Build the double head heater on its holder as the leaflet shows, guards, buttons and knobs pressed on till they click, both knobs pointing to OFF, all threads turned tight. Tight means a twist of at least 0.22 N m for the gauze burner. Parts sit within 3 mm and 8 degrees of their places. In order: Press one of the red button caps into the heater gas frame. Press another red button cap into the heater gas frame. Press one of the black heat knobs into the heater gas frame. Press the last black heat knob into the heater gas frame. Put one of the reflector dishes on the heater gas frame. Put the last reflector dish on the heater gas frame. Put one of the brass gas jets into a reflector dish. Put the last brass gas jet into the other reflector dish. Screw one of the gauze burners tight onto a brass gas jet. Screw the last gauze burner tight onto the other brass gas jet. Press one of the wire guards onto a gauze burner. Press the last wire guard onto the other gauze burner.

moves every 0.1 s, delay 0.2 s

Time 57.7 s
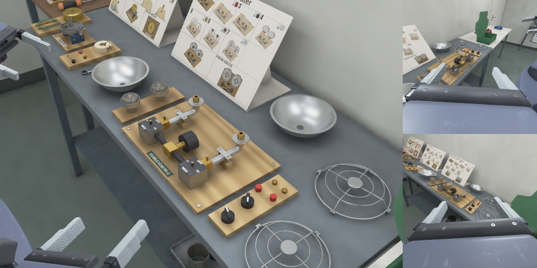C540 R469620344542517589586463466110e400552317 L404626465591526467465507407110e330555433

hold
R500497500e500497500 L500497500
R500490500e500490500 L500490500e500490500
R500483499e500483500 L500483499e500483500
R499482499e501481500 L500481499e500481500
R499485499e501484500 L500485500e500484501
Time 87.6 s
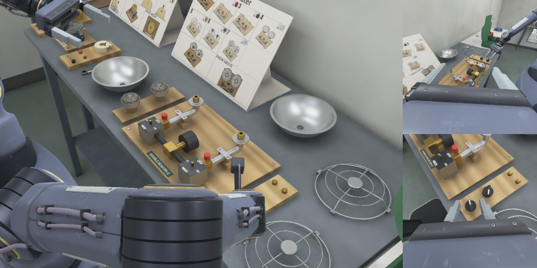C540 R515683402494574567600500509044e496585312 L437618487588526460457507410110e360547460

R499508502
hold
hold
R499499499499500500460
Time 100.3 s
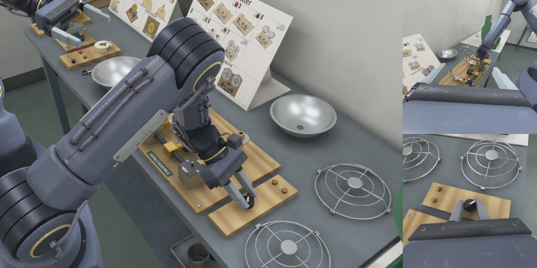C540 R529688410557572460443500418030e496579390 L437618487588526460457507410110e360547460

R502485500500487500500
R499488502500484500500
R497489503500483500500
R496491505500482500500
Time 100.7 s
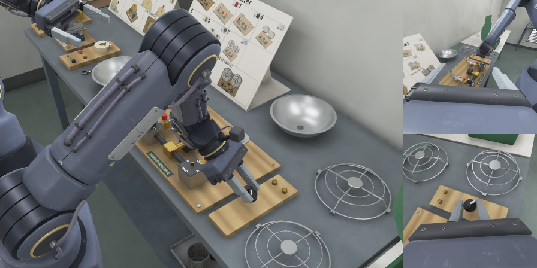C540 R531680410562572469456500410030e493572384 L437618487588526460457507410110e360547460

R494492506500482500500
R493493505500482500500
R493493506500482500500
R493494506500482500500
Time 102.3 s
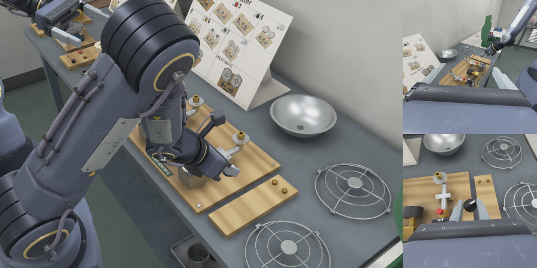C540 R517670422555572541560499420030e487559359 L437617487588526460457507410110e360547460

R488496506500482500500
R488496505500482500500
R488496505500482500500
R488496505500482500500
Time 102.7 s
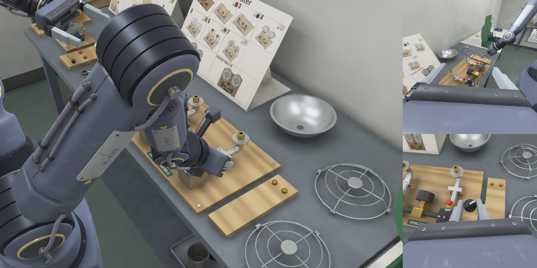C540 R512669425542572555579499439030e487559352 L437617487588526460457507410110e360547460

R488497506500482500500
R488497505500482500500
R487497505500482501500
R487497505501482501500
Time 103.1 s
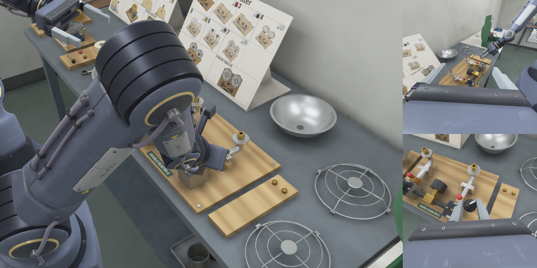C540 R507668428526572564593499463030e489562344 L437617487588526460457507410110e360547460

R487498504501482500500
R486499504500482500500
R487499504500482500500
R487501504500483500500
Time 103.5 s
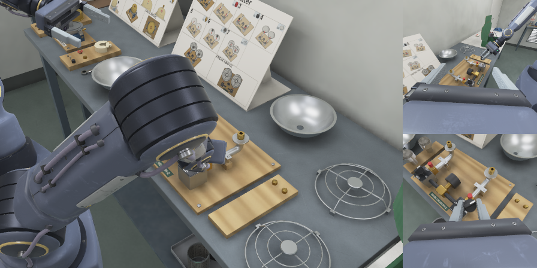C540 R502667430507572569599500490030e494568336 L437617487588526460457507410110e360547460

R487504504500485500500
R490510503500490500500
R493514502500494501500
R497510501500497500500
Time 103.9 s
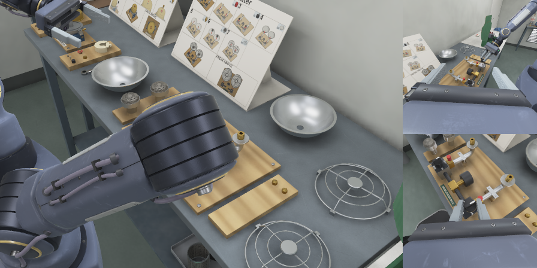C540 R497668432491572568599499514030e499575333 L437617487588526460457507410110e360547460

hold
hold
R499499499
hold
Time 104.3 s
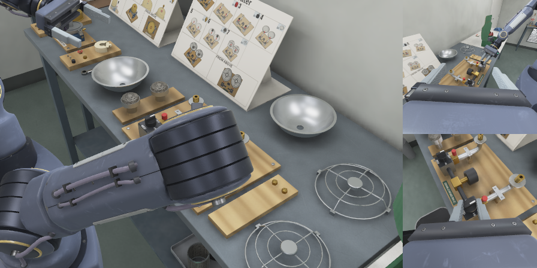C540 R496672432488573568598500518030e501577334 L437617487588526460457507410110e360547460

R499499499499500500500
R498499499497500500500
R499499500
hold
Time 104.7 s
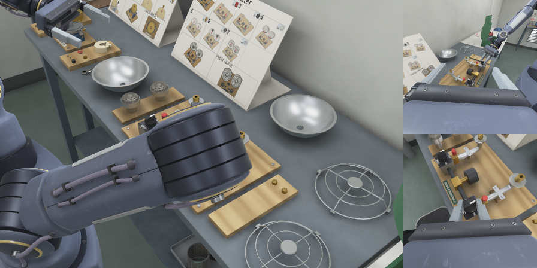C540 R495672432488574566598500518030e501576336 L437617486588526460457507410110e360547460

R499502499
R499504499
R499504499
R499503500
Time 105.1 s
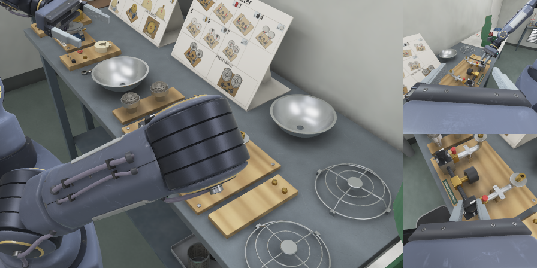C540 R495673432488574566598500518030e501576336 L437617487588526460457507410110e360547460

hold
hold
R499501499
R499499499
R500500499
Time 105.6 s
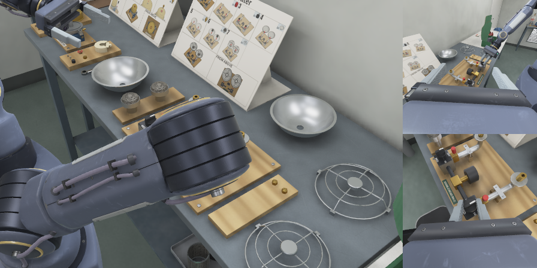C540 R495673432488574566598500518030e501576336 L437618486588526460457507410110e360547460

R501501498
hold
R501501499
R501501500
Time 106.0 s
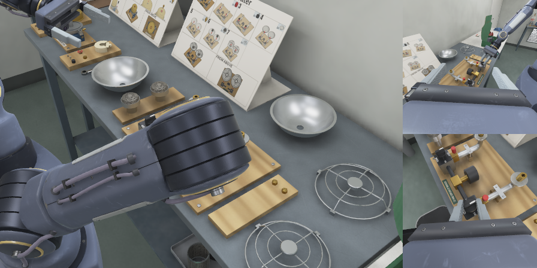C540 R495673432488574566598500518030e501577336 L437617487588526460457507410110e360547460

R500501501
R499501501
R498501501
hold
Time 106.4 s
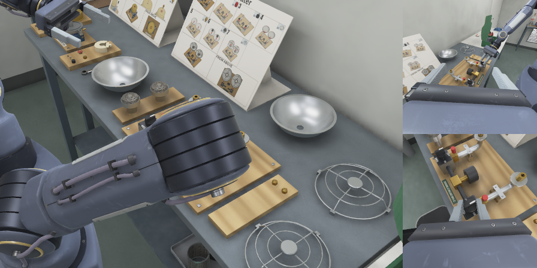C540 R496673433488574566598500518030e501576337 L437617486588526460457507410110e360547460

R497501500
hold
R497499498
R498499497
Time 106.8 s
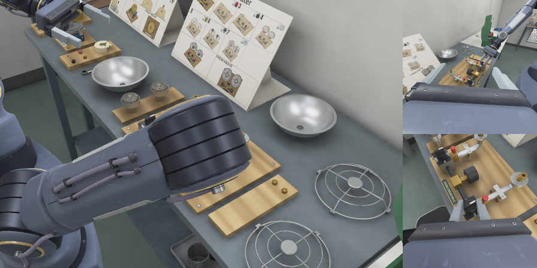C540 R495673433488574566598500518030e501576337 L437618487588526460457507410110e360547460

hold
R498499497
R499499497
R500499497
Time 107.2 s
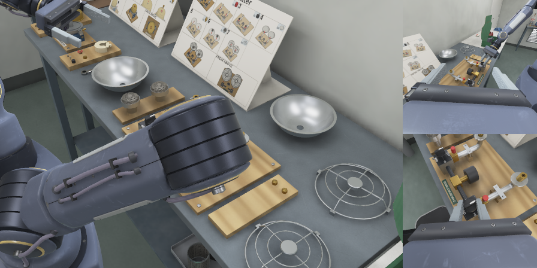C540 R495673433488574566598500518030e501576337 L437618487588526460457507410110e360547460

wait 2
R499500498
hold
R499501499
hold
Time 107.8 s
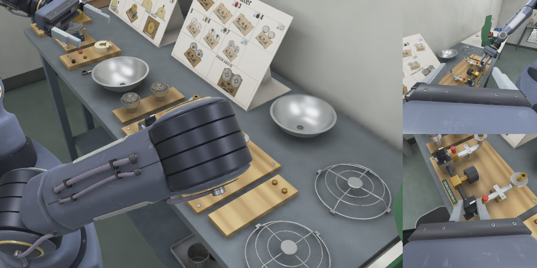C540 R495673433488574566598500518030e501576337 L437617487588526460457507410110e360547460

hold
hold
R499504498
R499508498
R499510498
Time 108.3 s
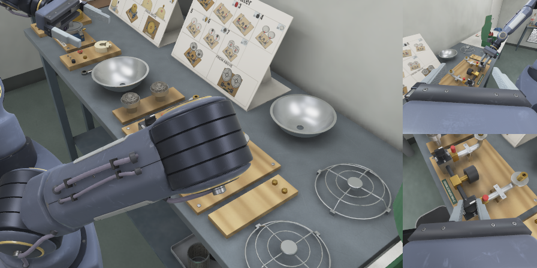C540 R495674433488574566598500518030e502577337 L437617487588526460457507410110e360547460

R499509498
R499510498
hold
hold
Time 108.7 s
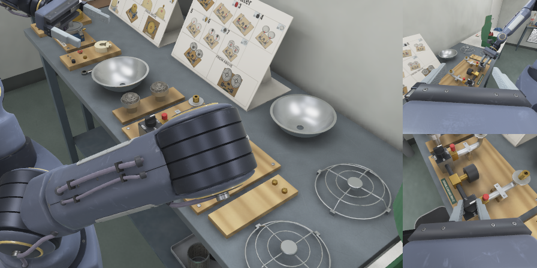C540 R495676433488573567598500518030e504579337 L437617486588526460457507410110e361547460

R499504498
R499499498
R499498498
hold
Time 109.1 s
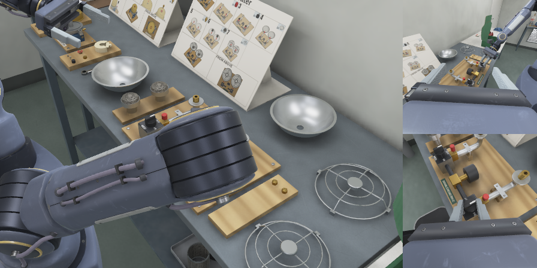C540 R495676433488573567598500518030e503578337 L437618487588526460457507410110e360547460

hold
hold
R499497498499500500515
hold
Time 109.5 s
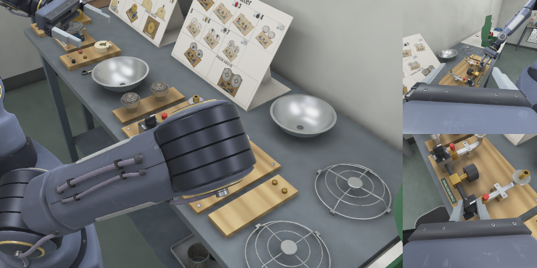C540 R495676433488574566598500518030e503578337 L437617487588526460457507410110e360547460

hold
R499498499
hold
hold
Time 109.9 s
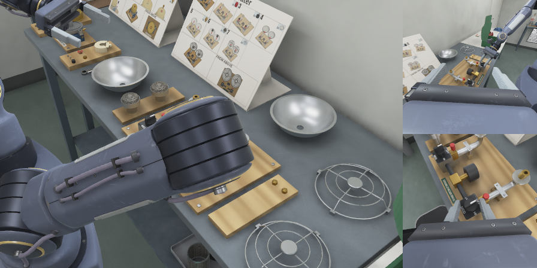C540 R495675432488575566598500518045e502577338 L437617486588526460457507410110e360547460

hold
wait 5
R499490498
R501479496501500500500
R505470496502502502500e488492478
